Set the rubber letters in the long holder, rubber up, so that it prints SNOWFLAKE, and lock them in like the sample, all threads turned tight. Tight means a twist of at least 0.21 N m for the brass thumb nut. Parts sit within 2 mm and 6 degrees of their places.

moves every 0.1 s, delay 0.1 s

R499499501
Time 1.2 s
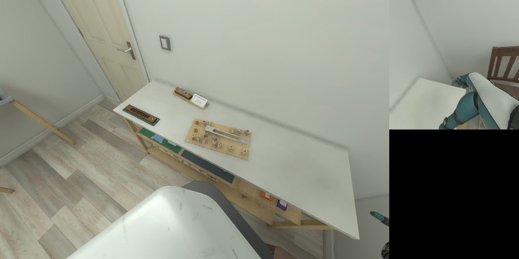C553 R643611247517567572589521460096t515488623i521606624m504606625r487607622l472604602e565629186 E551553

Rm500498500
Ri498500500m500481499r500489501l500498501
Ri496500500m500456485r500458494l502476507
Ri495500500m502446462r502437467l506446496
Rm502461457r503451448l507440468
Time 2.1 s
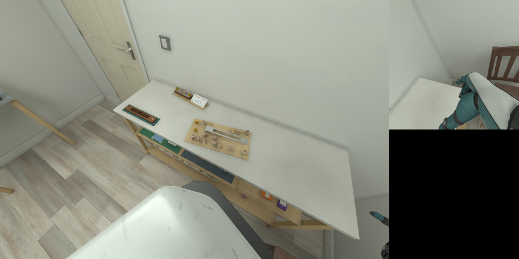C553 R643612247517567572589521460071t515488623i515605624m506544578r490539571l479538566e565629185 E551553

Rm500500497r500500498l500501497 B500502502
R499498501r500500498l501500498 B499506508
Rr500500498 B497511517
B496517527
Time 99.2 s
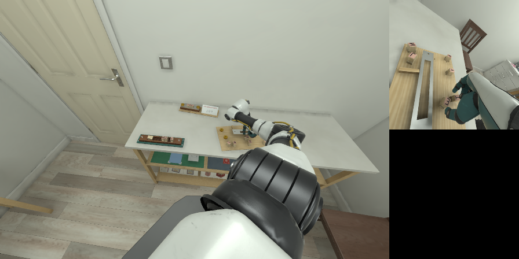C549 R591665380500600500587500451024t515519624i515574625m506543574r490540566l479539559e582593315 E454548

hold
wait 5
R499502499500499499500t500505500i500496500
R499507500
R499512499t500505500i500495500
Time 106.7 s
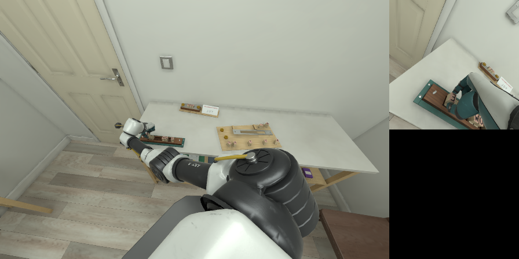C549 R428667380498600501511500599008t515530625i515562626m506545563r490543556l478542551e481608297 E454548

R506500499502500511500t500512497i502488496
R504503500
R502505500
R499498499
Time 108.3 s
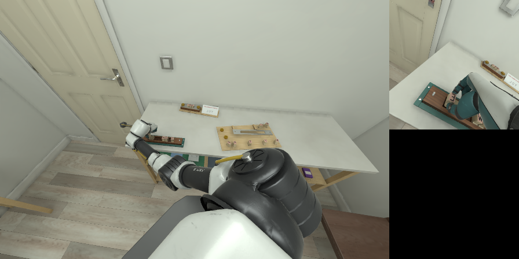C549 R429667381484599503511499599008t515530625i516562625m506545563r490543556l478542551e487615294 E454548

hold
hold
hold
R501492498501500500500
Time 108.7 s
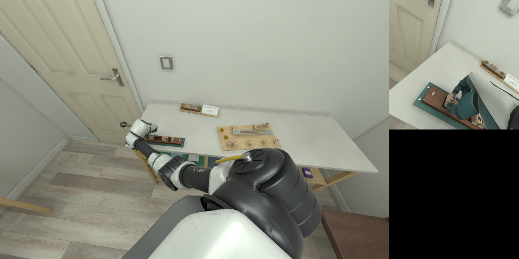C549 R429667381484599503511499599008t515530625i516561625m506545563r490543556l478542551e487615294 E454548

R501487498
R500487499
hold
hold
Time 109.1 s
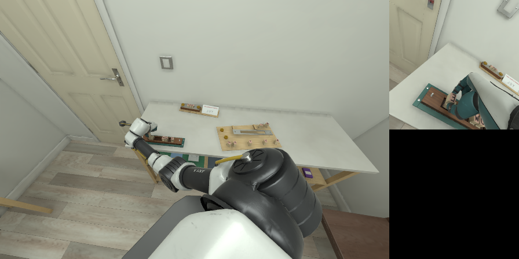C549 R429664380484599503511499599008t515530625i516562625m506545563r490543556l478542551e488615293 E454548

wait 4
R501498499
Rt502513496i501489497
hold
hold
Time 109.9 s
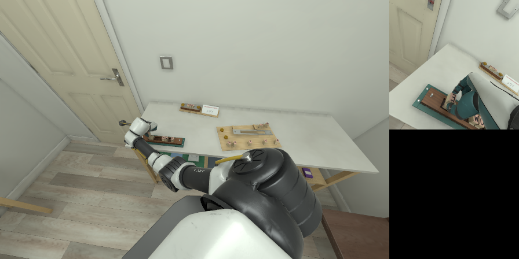C549 R429664380484599503511498599008t515530625i515562625m506545563r490543556l478542551e488615293 E454548

hold
hold
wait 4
R499499498501500501500
R499500498501499501500
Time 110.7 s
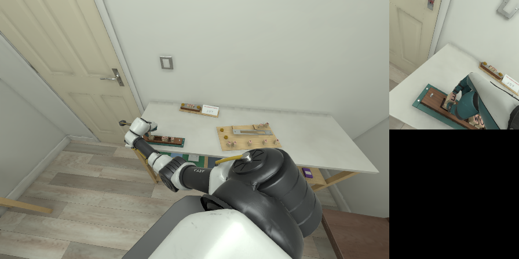C549 R429664380484599503511498599008t515531624i515563626m506545563r490543556l478542551e488615293 E454548

R499502497
R500503498500499501500
R500505499
R500505499
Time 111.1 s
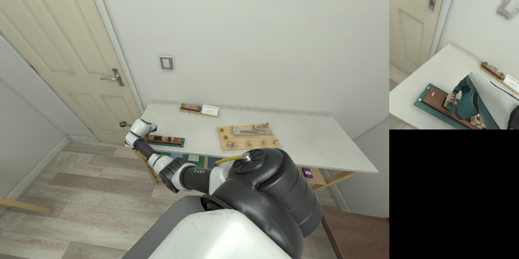C549 R429665380482598504510498600008t515531624i515563626m506545563r490543556l478542551e488616293 E454548

R500504499
R500504499
R500505498
R500498499
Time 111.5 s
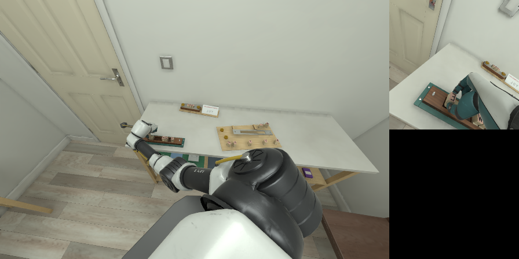C549 R429667381482598504509498600008t515530624i515562626m506545563r490543556l478542551e488616293 E454548

R501497498
hold
hold
hold
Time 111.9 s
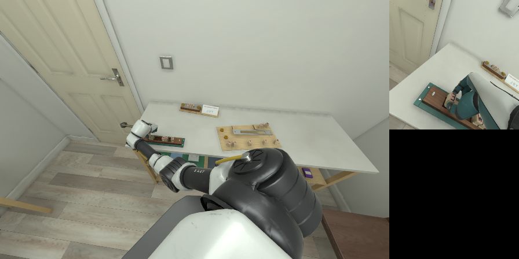C549 R429667380482598504510498600008t516530624i515562626m506545563r490543556l478542551e488616293 E454548

hold
R500499499
R500501499500500499500
R500503499
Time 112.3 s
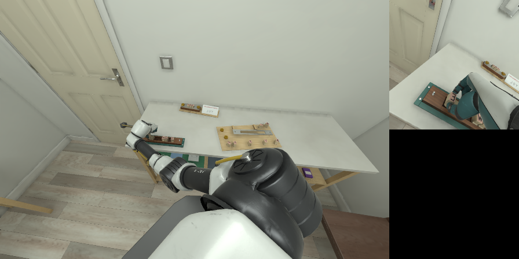C549 R429667380482598504509498600008t516530624i515562626m506545563r490543556l478542551e488616293 E454548

R500505498
R501498499
hold
Rt500512497i502488496
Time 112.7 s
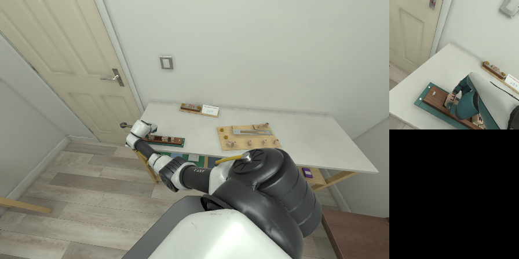C549 R429667381483598504509498600008t516530624i515562626m506545563r490543556l478542551e488615294 E454548

hold
hold
hold
R500493498
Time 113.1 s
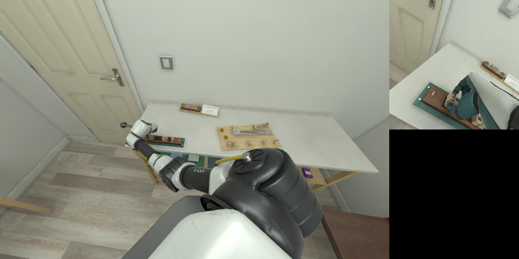C549 R429667380483598503510498600008t515530624i515562625m506545563r490543556l478542551e488616293 E454548

R500488498
R500488499
hold
R500497499499500500500
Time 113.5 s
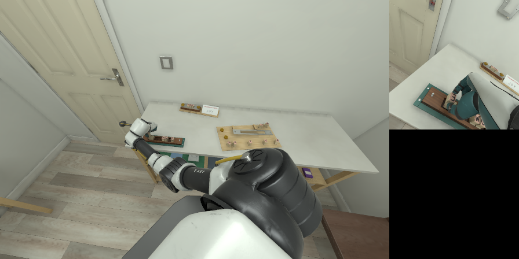C549 R429664380483598503509498600008t515530624i515562625m506545563r490543556l478542551e488616293 E454548

hold
hold
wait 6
R500499499500501501500
R500500499500502502500
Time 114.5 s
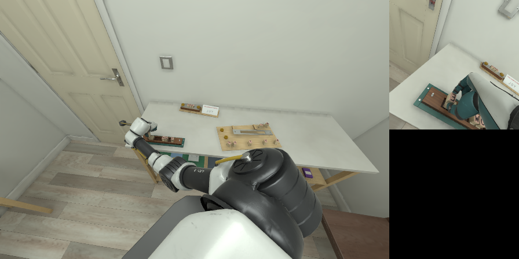C549 R429664380483599502509499600008t515530624i515562625m506545563r490543556l478542551e488616293 E454548

R500501499500503503500
R500502499
R500503499
R500504499
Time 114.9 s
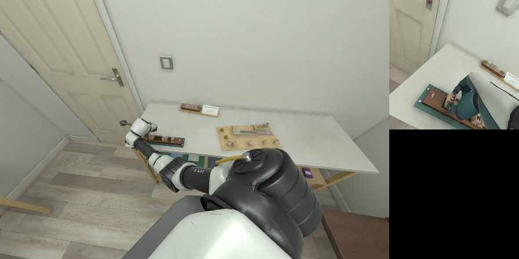C549 R429665380480598503512500599008t515530624i515562625m506545563r490543556l478542551e488616293 E454548

R500504499
R500504498
R500504498
R501506498
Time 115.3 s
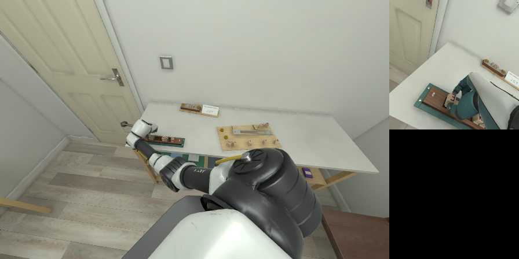C549 R429667380480598503512500599008t515530625i515562625m506545563r490543556l478542551e488616293 E454548

R501498499
hold
hold
hold
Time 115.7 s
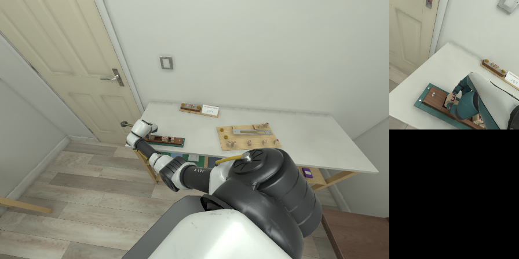C549 R429667381480598503512500599008t515530625i515562625m506545563r490543556l478542551e488616294 E454548

hold
hold
R500499498
R500501498
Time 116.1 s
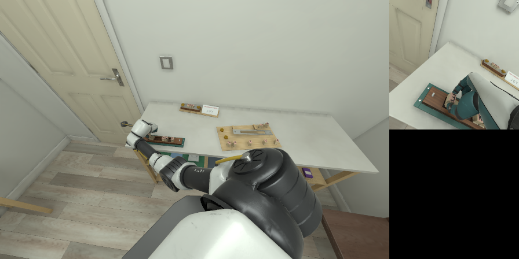C549 R429667381480598503512500599008t515530625i515562625m506545563r490543556l478542551e488616293 E454548

R500504498499501500500
R500506498
R501498498500500500500
hold
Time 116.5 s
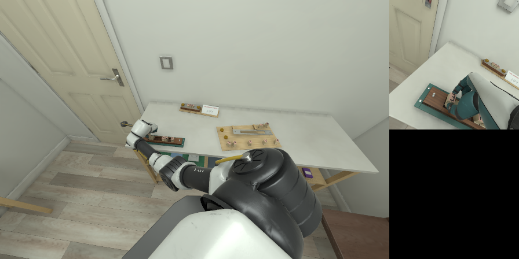C549 R428667381480598503513500599008t515530625i516562625m506545563r490543556l478542551e488615294 E454548

hold
hold
hold
hold
